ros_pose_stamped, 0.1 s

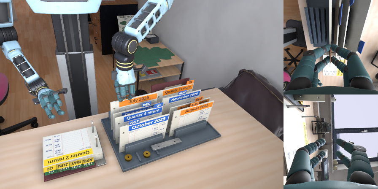R 453 -65 904, 91 42 8, -7 -4 100, 25, tips 19 -21 131, 19 21 131, -19 21 131, -19 -21 131. L 474 196 947, 0 0 -100, 98 19 0, 0, tips 19 6 130, 19 -6 131, -19 -6 131, -19 6 130. Base. Camera 1111 73 1438, -77 23 -59, 25 97 6
right_pose: {position: {x: 0.4530, y: -0.0646, z: 0.9045}, orientation: {x: 0.366, y: 0.570, z: 0.620, w: 0.396}}
right_gripper: {position: 0.0252}
right_thumb: {thumb_x: 0.0188, thumb_y: -0.0207, thumb_z: 0.1307}
right_index: {index_x: 0.0186, index_y: 0.0207, index_z: 0.1310}
right_middle: {middle_x: -0.0186, middle_y: 0.0210, middle_z: 0.1311}
right_ring: {ring_x: -0.0186, ring_y: -0.0213, ring_z: 0.1307}
left_pose: {position: {x: 0.4735, y: 0.1956, z: 0.9475}, orientation: {x: 0.637, y: 0.771, z: 0.001, w: 0.001}}
left_gripper: {position: 0.0000}
left_thumb: {thumb_x: 0.0188, thumb_y: 0.0055, thumb_z: 0.1298}
left_index: {index_x: 0.0186, index_y: -0.0058, index_z: 0.1307}
left_middle: {middle_x: -0.0186, middle_y: -0.0058, middle_z: 0.1307}
left_ring: {ring_x: -0.0186, ring_y: 0.0055, ring_z: 0.1304}
base: {forward: 0.0000, left: 0.0000, turn_left: 0.000}

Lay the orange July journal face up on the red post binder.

right_pose: {position: {x: 0.4616, y: -0.0436, z: 0.9439}, orientation: {x: 0.295, y: 0.563, z: 0.712, w: 0.299}}
right_gripper: {position: 0.0251}
right_index: {index_x: 0.0186, index_y: 0.0208, index_z: 0.1309}
right_middle: {middle_x: -0.0186, middle_y: 0.0211, middle_z: 0.1311}
right_ring: {ring_x: -0.0186, ring_y: -0.0214, ring_z: 0.1306}
left_pose: {position: {x: 0.4740, y: 0.1953, z: 1.0378}, orientation: {x: 0.637, y: 0.771, z: 0.001, w: -0.001}}
left_gripper: {position: 0.0002}
left_thumb: {thumb_x: 0.0188, thumb_y: -0.0165, thumb_z: 0.1158}
left_index: {index_x: 0.0186, index_y: 0.0294, index_z: 0.1033}
left_middle: {middle_x: -0.0186, middle_y: 0.0293, middle_z: 0.1033}
left_ring: {ring_x: -0.0186, ring_y: -0.0286, ring_z: 0.1031}
base: {forward: -0.0001, left: 0.0000, turn_left: 0.000}
